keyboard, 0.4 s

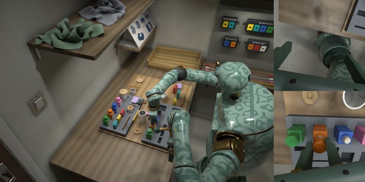R 67 931 765, 0 100 1, 12 -1 99, 26. L 148 828 513, 0 100 0, 37 0 93, 110. Base. Camera 1058, -2 67 74, 100 3 0

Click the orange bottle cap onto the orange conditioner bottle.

R> a1 f9 w1 k1 l1 x9
